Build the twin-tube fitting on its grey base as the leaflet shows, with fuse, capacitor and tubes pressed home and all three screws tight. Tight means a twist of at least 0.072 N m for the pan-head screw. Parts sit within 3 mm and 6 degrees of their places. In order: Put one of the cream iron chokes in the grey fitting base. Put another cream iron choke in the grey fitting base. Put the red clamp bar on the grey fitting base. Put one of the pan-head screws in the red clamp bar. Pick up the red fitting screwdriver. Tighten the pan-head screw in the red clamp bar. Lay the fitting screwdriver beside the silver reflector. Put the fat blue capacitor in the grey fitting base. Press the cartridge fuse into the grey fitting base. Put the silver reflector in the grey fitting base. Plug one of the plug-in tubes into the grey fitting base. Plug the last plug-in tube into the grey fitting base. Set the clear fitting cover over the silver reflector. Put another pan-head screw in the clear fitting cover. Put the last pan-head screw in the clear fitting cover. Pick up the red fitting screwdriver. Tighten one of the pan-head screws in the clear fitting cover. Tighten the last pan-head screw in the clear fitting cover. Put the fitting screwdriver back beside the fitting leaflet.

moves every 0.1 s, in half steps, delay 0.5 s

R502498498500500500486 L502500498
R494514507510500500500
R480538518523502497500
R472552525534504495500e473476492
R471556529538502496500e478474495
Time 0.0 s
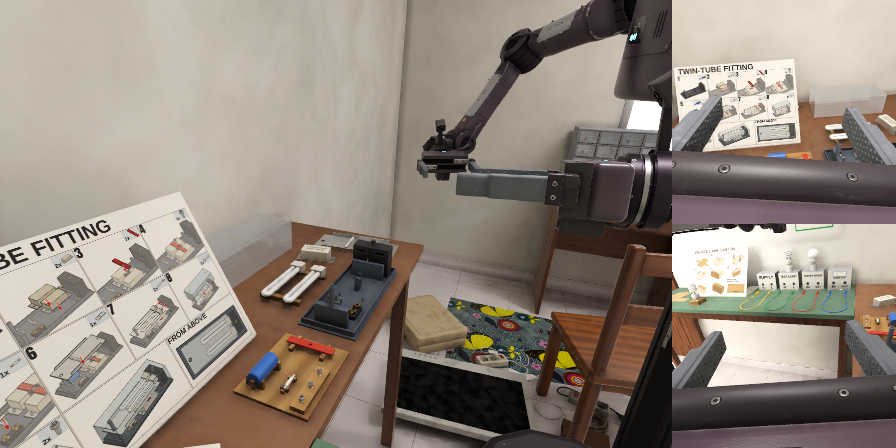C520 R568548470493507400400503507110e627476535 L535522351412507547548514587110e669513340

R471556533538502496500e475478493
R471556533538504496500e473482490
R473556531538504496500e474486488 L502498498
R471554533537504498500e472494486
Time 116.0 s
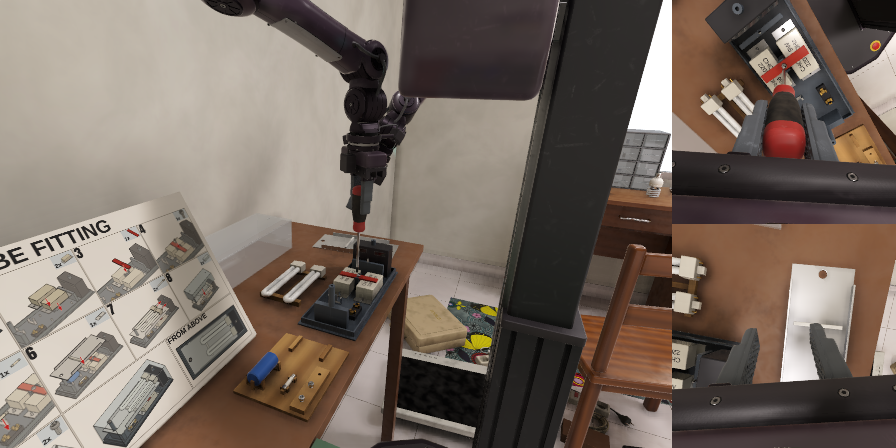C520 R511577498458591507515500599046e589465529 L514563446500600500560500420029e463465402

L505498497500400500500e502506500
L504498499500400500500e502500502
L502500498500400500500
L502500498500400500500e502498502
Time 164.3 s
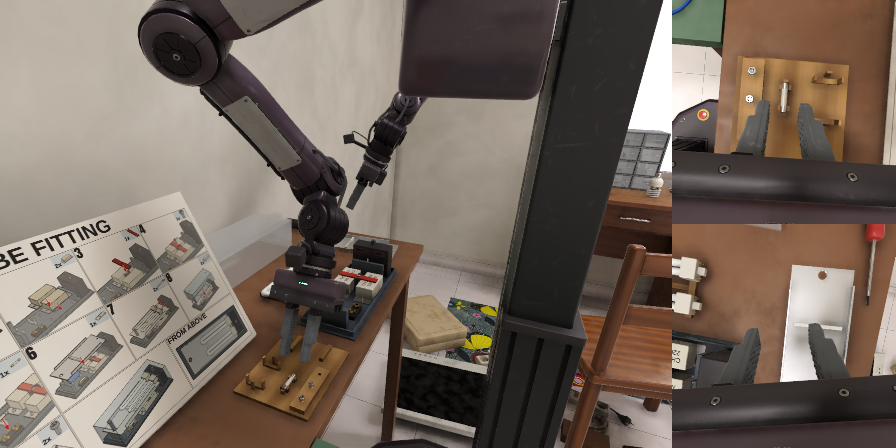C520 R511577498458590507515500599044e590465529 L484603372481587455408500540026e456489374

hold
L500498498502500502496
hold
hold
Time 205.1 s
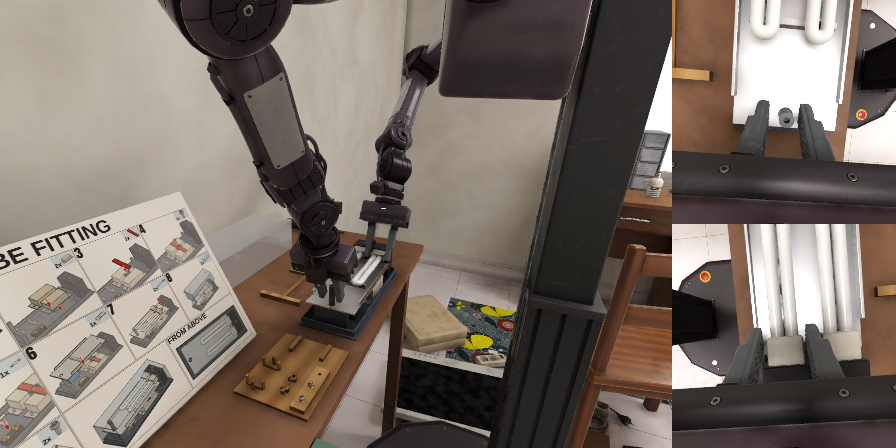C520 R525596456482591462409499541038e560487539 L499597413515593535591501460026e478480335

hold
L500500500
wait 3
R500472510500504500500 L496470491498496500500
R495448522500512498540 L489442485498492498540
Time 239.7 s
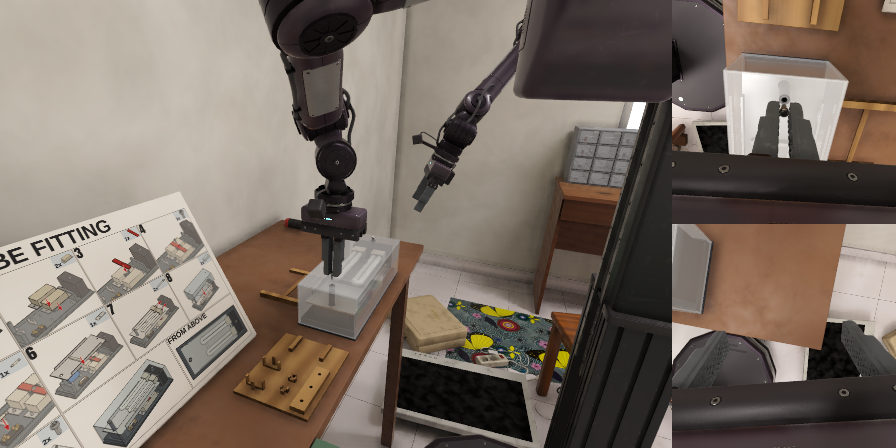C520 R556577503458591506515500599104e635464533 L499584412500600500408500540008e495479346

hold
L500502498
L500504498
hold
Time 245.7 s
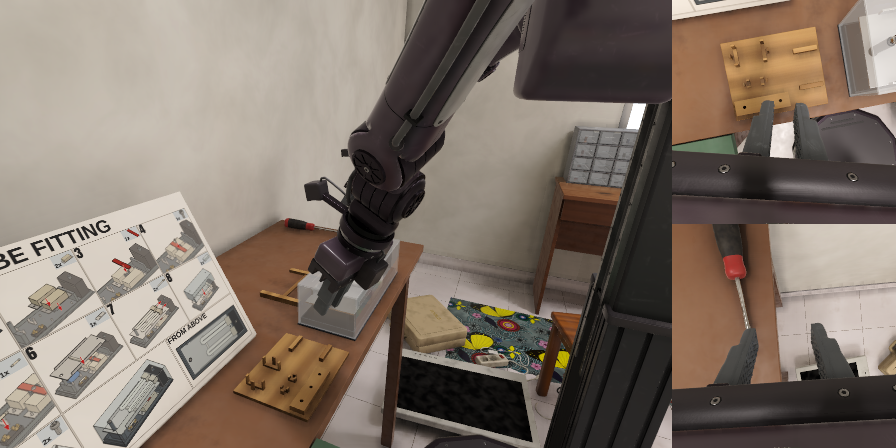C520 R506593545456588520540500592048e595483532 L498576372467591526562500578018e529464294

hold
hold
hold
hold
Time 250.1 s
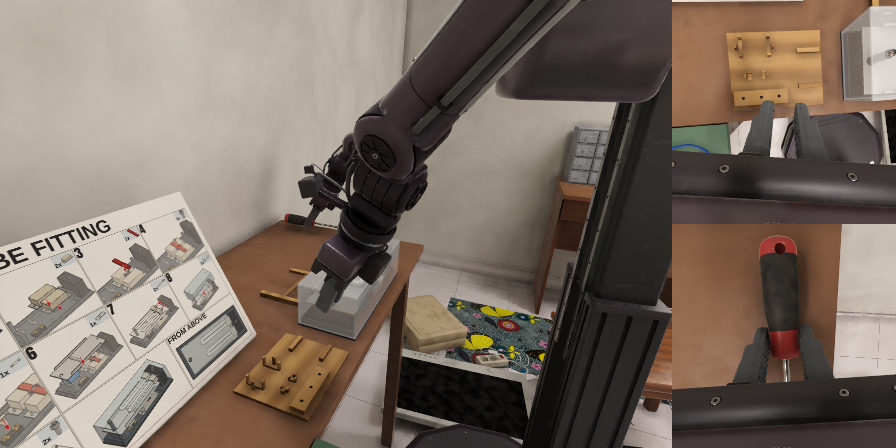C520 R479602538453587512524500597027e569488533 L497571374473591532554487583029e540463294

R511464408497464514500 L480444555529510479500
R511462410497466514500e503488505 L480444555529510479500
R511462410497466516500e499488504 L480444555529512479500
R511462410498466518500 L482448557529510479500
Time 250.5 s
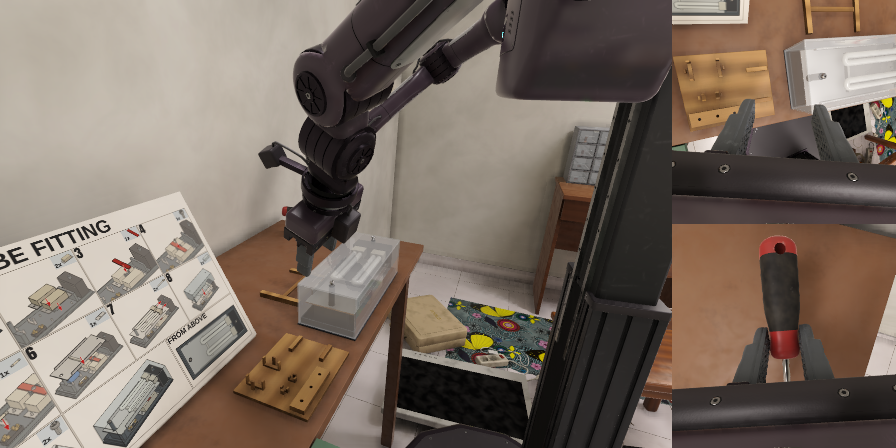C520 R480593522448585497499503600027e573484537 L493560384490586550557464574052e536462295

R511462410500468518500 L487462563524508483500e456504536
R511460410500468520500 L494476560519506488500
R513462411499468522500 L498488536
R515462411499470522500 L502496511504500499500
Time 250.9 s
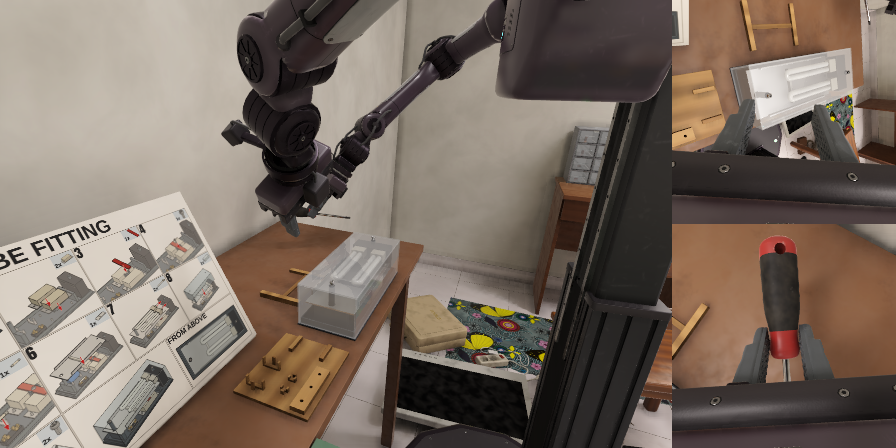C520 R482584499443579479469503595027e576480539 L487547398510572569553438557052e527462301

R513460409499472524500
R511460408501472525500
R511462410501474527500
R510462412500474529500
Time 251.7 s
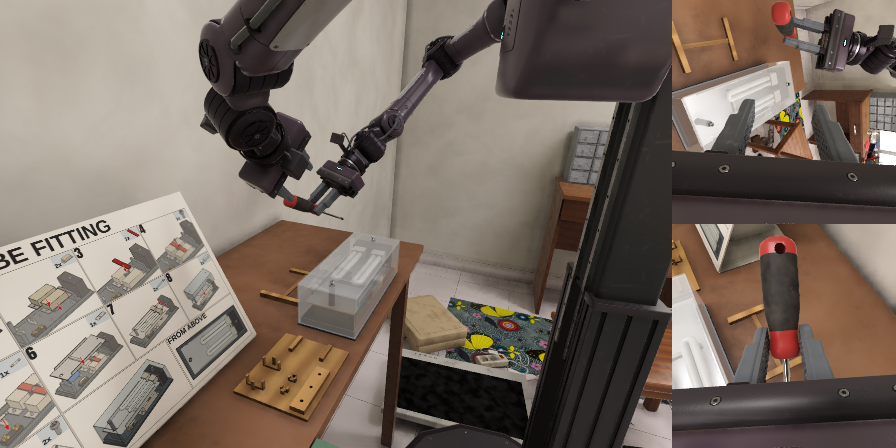C520 R486567459436559451431484570027e573482537 L484539411522557579547423542052e519464307

R507478457501490516500
R505492487
hold
hold
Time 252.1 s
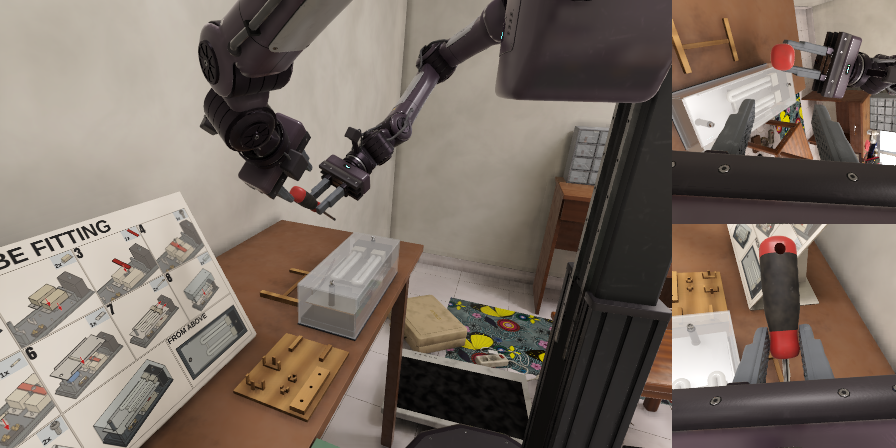C520 R488559439435545440425467557027e568486534 L484540411522557579547423542052e519464307

hold
hold
R504498503 L504496501
hold
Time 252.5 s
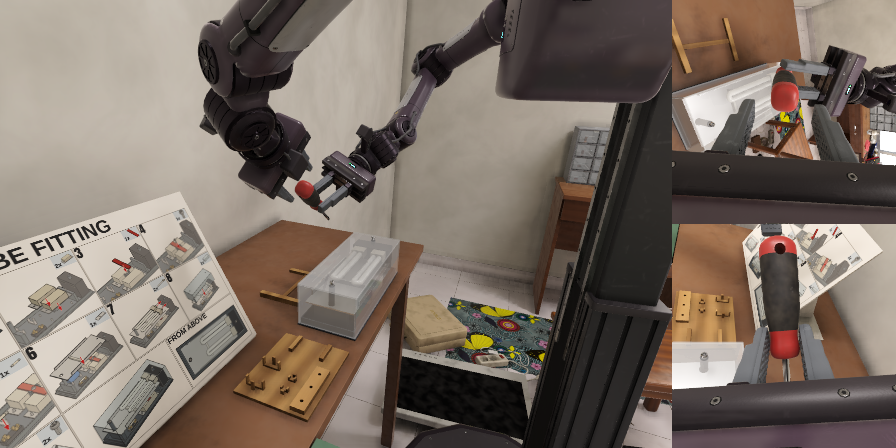C520 R489555431434539436425459552027e566487532 L484540411522557579547423542052e519464307

hold
hold
L509516524
L515532546498502500500
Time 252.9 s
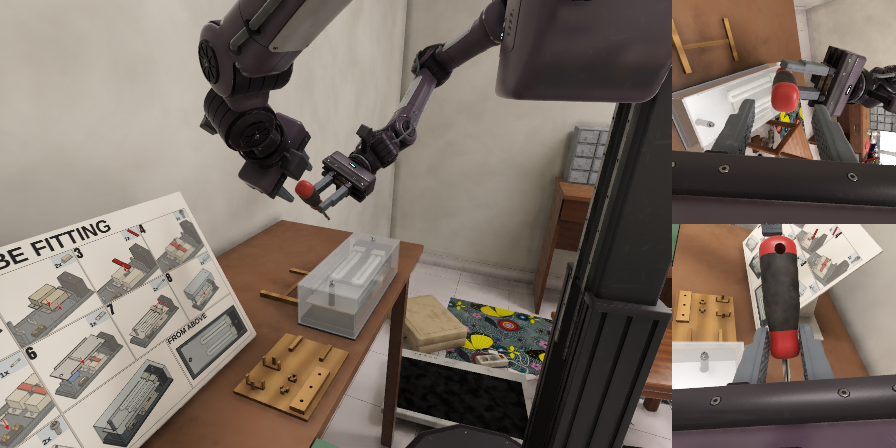C520 R489555431434539435425459552027e566487532 L484539411522557579547423542052e519464307

R502500502 L517536555
L516534552
L515530544
L513522535
L508512518
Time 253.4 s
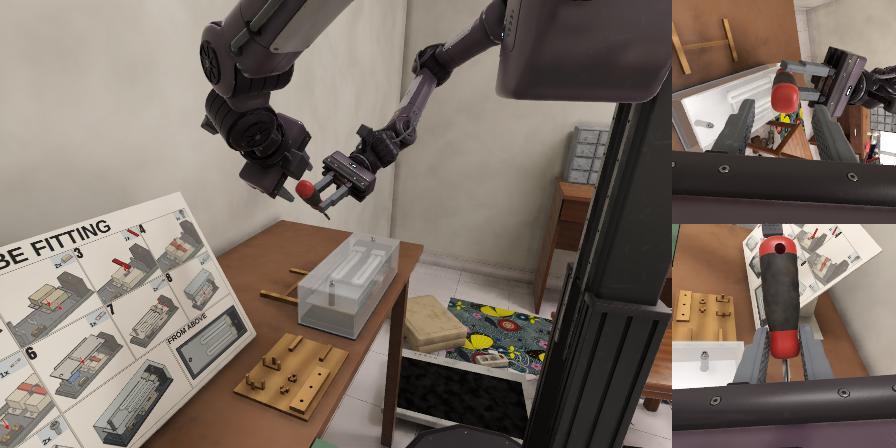C520 R489555431434539436425459552027e566487532 L485541413522557579547423542052e518465308

L505504505
hold
L502498500500500500468
hold
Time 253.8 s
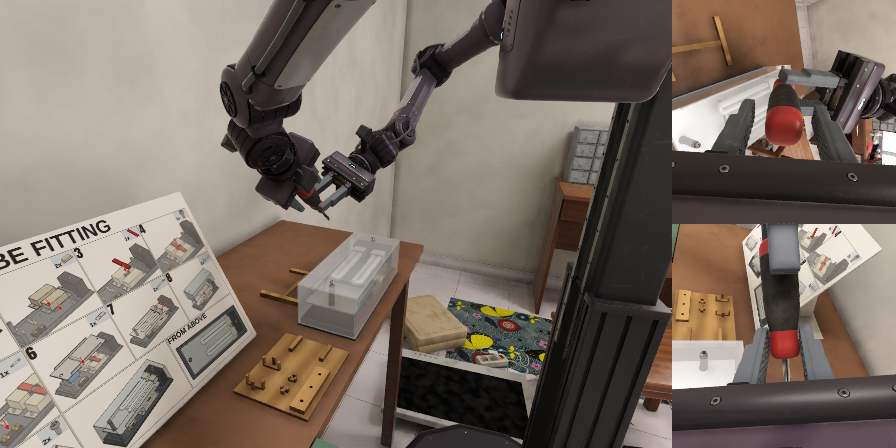C520 R489556432435539435425459552027e566487532 L488549425523558578547423542052e511470316

R502498500
hold
hold
hold
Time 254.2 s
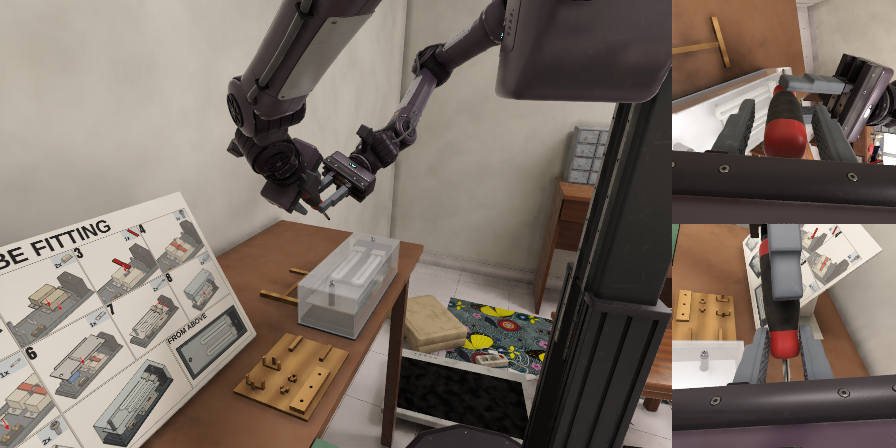C520 R489555432434539435425459552027e566487532 L488551427523558578547423543052e511471317

hold
hold
hold
hold
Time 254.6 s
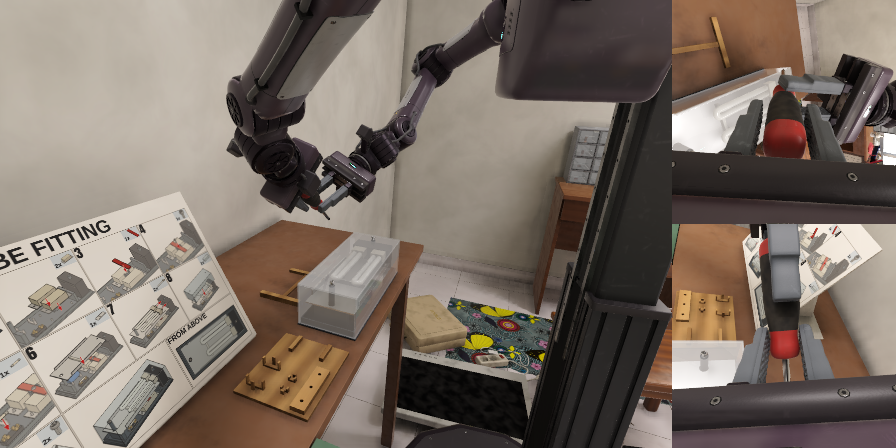C520 R489556432434539435425459552027e566487532 L488550427523558578547423543030e511471317

R502498500500500502519
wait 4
L504498501
hold
hold
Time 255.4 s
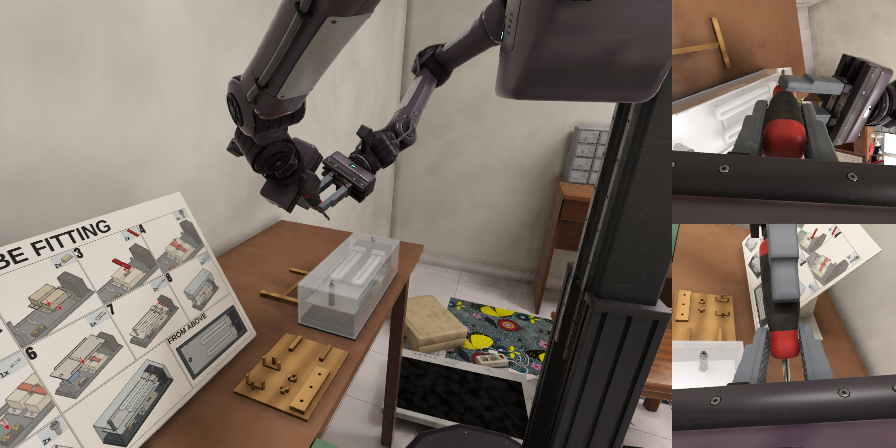C520 R489556432434539435425459552027e566487532 L488551427523558578548423543029e511471317

hold
hold
R519488516
R536478534
R546472544
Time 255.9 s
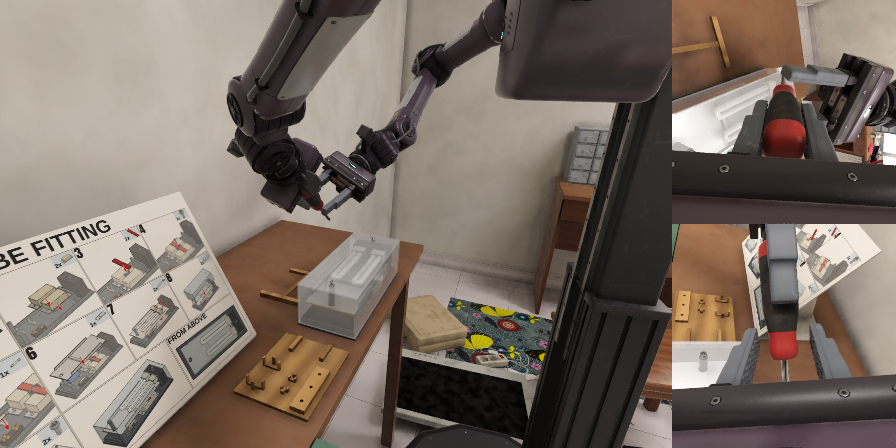C520 R489555432434539435425459552046e567488532 L489551427523558578547423543029e511471317

R551472550500500498500 L507496504498500500500
R546484555498506489500 L519492518486496497500
R537496559498512479500 L529488537475490495500e476482528
R534504564498516473500 L536488544469486491500
R533508566496520471500 L538486545467484491500
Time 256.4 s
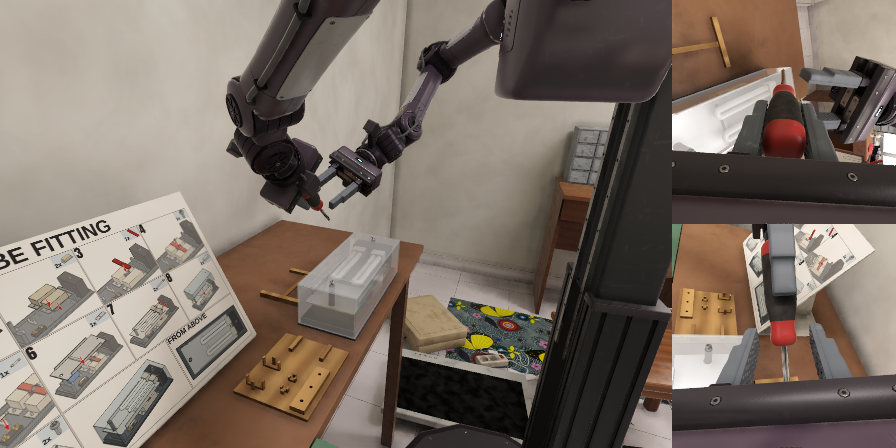C520 R494552436434539436425459552046e571485535 L488551427523558578547423543029e511471317

R533512566496522471500e546466514 L538484543469484493500
R531512568498522471500 L538484543468484495500
R531510568498524473500 L538484543468482495500
R533510566498526473500 L538484541470482498500
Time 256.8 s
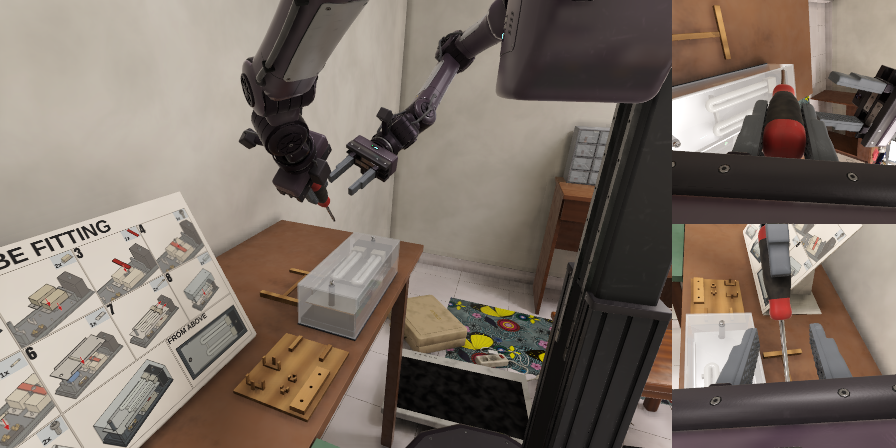C520 R503550449435546439424468557046e584477542 L493549432521567571543428555029e509469319

R533510566497526475500 L538484541470482498500
R531510566499528475500 L538484541470480498500
R531510566499528475500 L536484540469480500500
R531510568499528477500 L536482540471480500500
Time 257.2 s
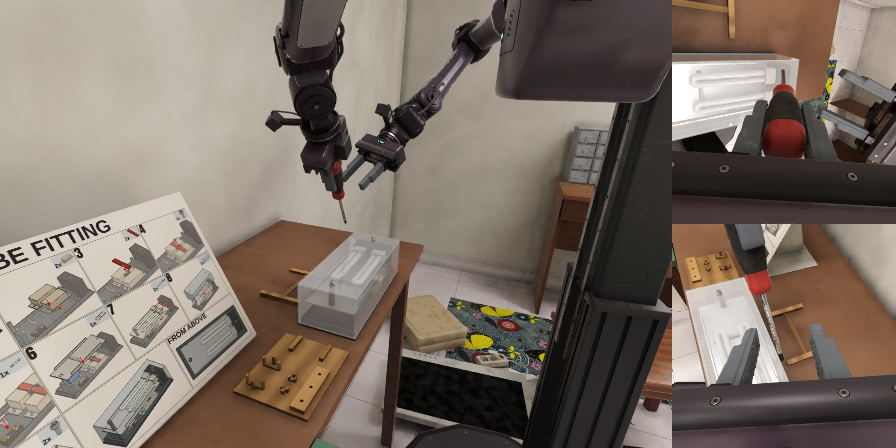C520 R510552464437558449430486570046e596470545 L501546442517582555531443576029e501466331

R533512568501530478500 L538482541471478500500
R533510566500532480500 L539482539471478502500e514470619
R533508566500532482500 L539484539473478504500e526450620
R533508566502532482500 L537486538472478506500e540444621
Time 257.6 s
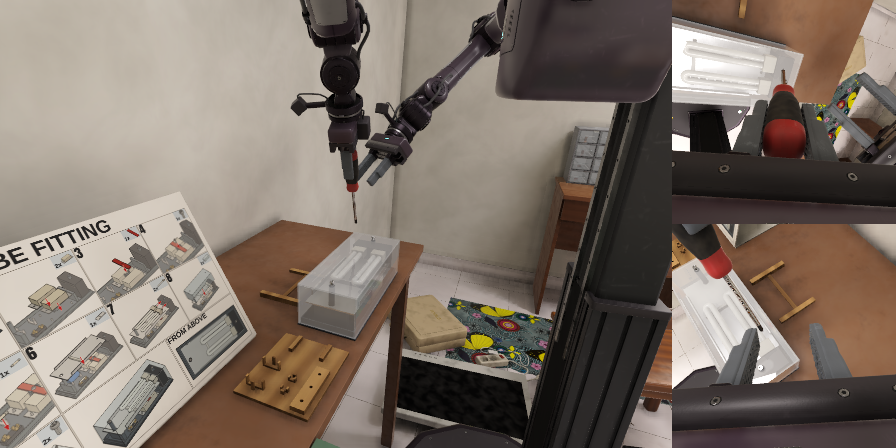C520 R518555481441571462448502585046e611464545 L510542453510594534516465592029e494460358

R533508566503532484500 L533496536476482505500e547458608
R531508566503534484500 L530508531483480505500e547470588
R531510566503534484500 L517506516491454502500e530486551
R531508566503534486500 L504500501498426502500e512492519
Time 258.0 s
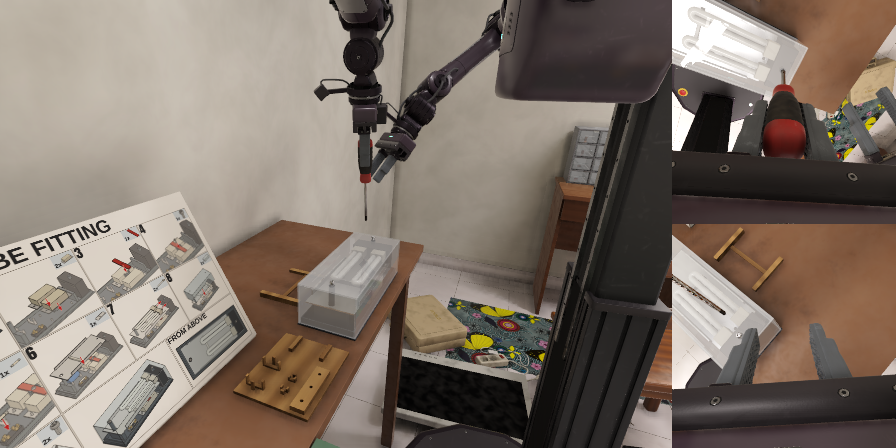C520 R525558497445580475470509595046e620461543 L518539463505599514500486599029e497453384

R532508564502536488500 L497498493500416500500e502500502
R531506566504536491500 L499498494500414498500e502494500
R535506569506536493500 L503498496500412500500
R534508571506536493500 L505498497500418500500e503498505
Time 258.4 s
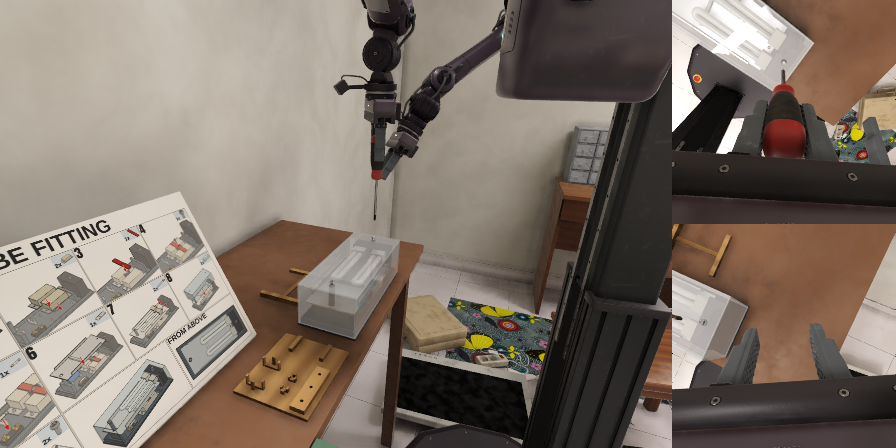C520 R532560513451586490497510599046e626458542 L524540470500600500477500597029e506446402

R535508569506536493500e511502496 L505500497500450500500
R533506568507536495500e511504494
R534506564507536497500 L501498496
R530504560506532499500
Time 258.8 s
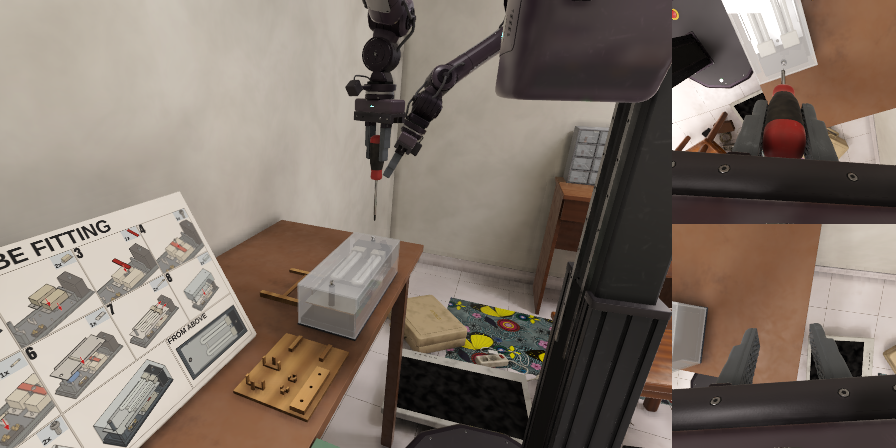C520 R539562528456590505525507597046e631457539 L524540469500600500422501563029e506445402

R517502534504520499500
R506500509
hold
hold
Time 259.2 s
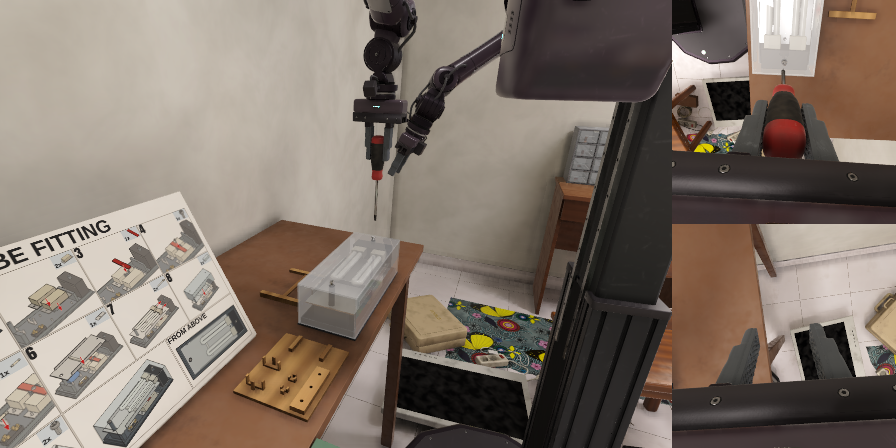C520 R547564544463591520551502586046e634456538 L524540469501600500410501544029e506445402

hold
hold
R501496494
R502496492 L501498494
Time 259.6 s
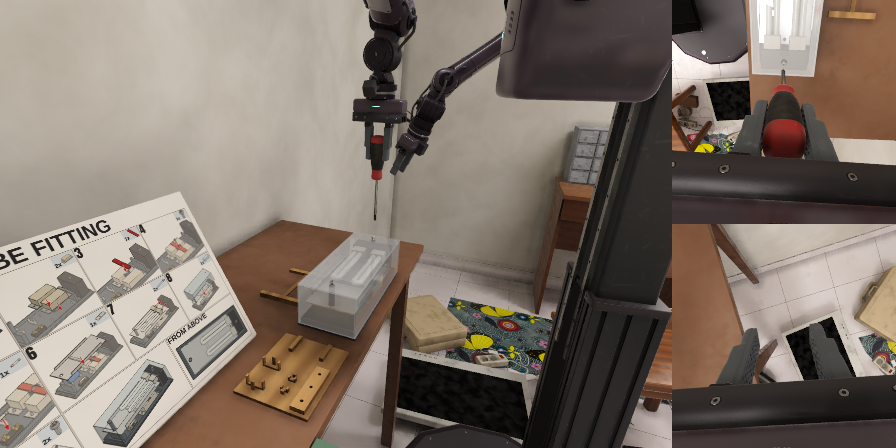C520 R549564549466591525558500581046e634456538 L524540469501600500410501544029e506445402

hold
R501498496 L501498494
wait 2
L502516498
L502534498e505514513
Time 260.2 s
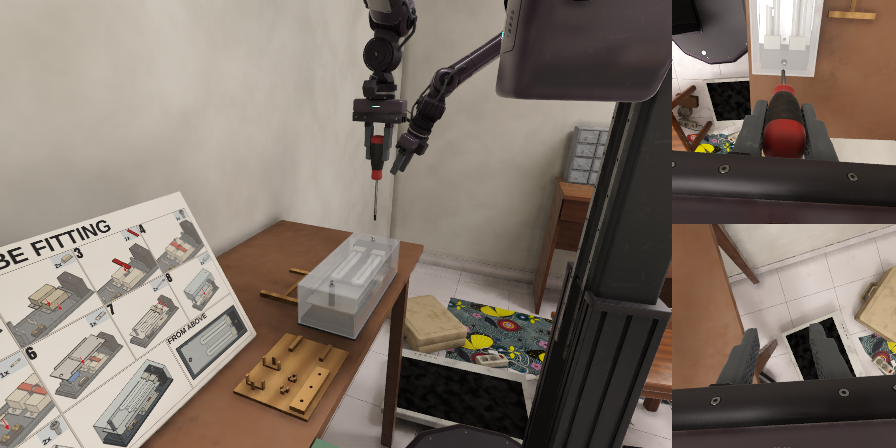C520 R549564548466591525558500581046e634456538 L524540469501600500410501544029e506445401

L502540498502498502500
L502534498
L504520499
hold
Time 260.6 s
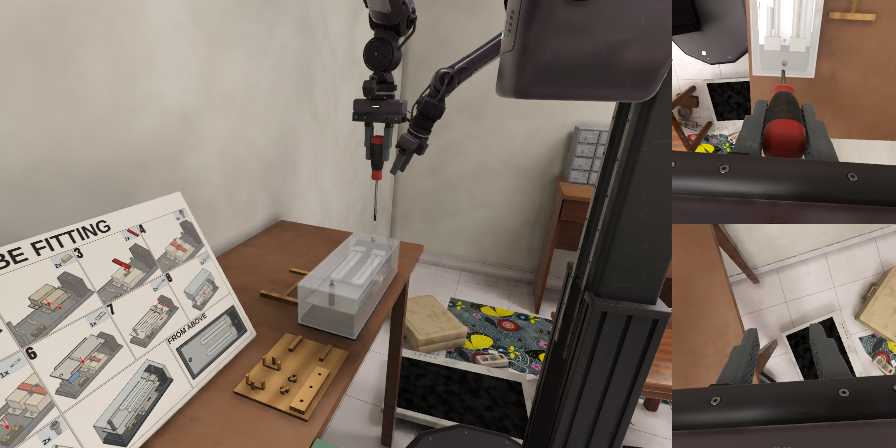C520 R549564548466591525558500581046e634456538 L524540469501600500410501544029e506445401

hold
hold
L501504496
L501510496
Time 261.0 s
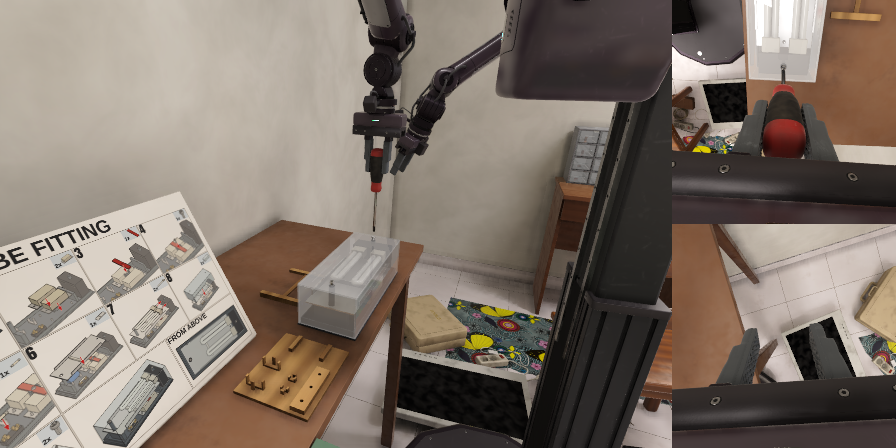C520 R549564548466591525558500581046e634456538 L524549469500600500410500543029e506449403

L503512496
L503510496
L503506496
hold
hold
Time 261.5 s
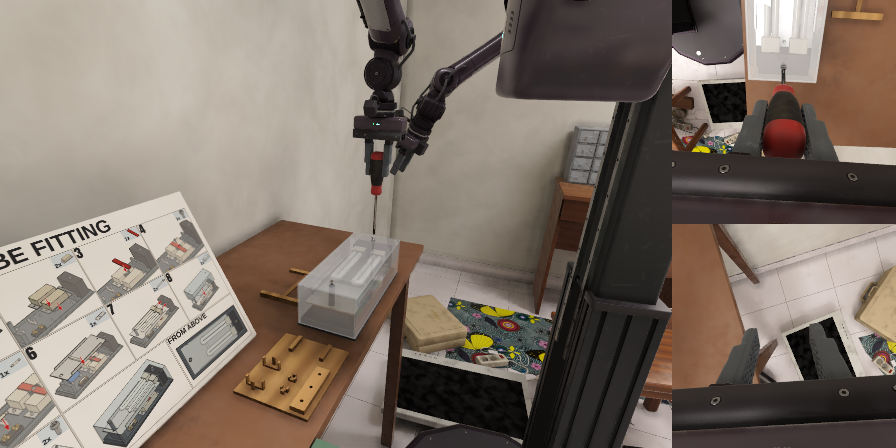C520 R549564548466591525558500581046e634456538 L524549469500600500410499543029e506449403

hold
L502506498500544498500
L502506498500588500500
L505506497500600500500e517466516
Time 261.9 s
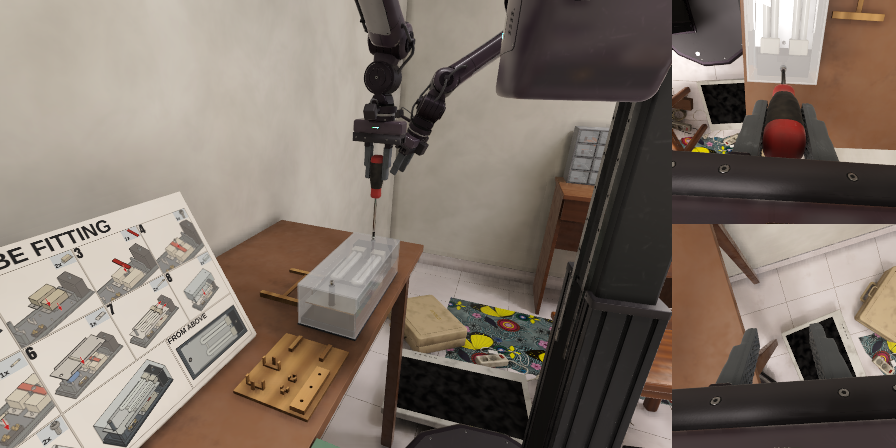C520 R549564548466591525558500581046e634456538 L524551469499600500410499543029e506450404

L505506497500602500500e515478515
L505506497500602500500e508494510
L503506496500602500500e505502507
L503506496500602500500e501508504
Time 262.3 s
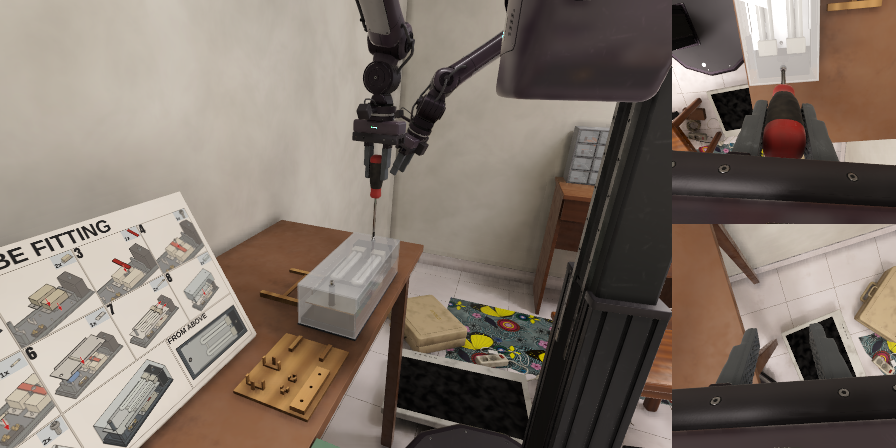C520 R548564548466591525558500581046e634456538 L524551469500600500428500570029e507448405

L503506496500602500500e501508504
L503506496500602500500e501508504
L503504496498602500500e501508504
L503504496498602500500e505502507
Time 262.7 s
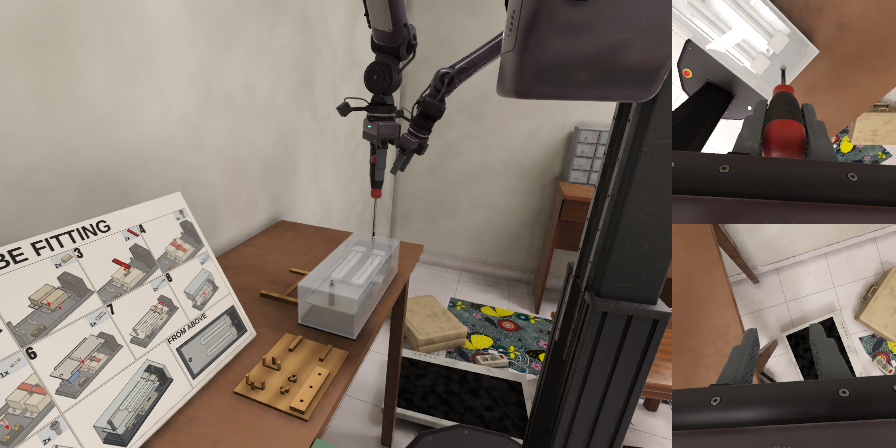C520 R549564548466591525558500581046e634456538 L524551469499600500497500600029e509444406

L503504495500602500500e503502505
L503504495500602500500e500508502
L503504495500602500500e503502505
L503504495500602500500e503502505
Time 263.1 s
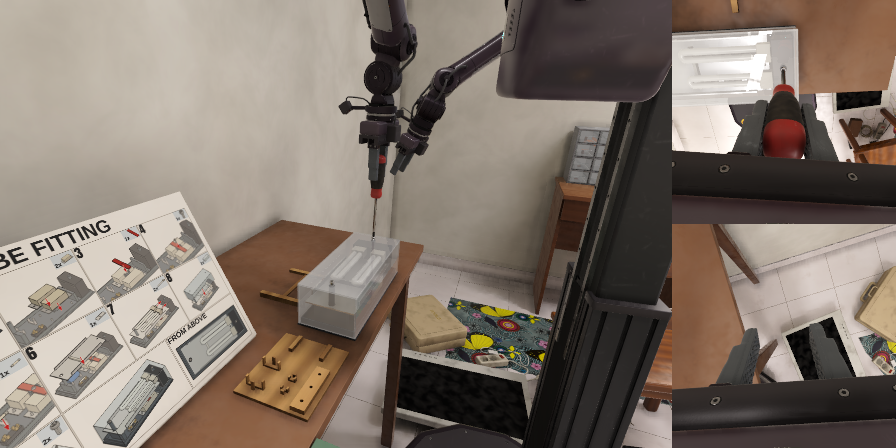C520 R549564548466591525558500581046e634456538 L524551469499600500560500580029e509444406

L503504495500602502500e503500505
L503504495500602502500e501506504
L501504494500604500500e503502505
L501504496498602500500e503502505
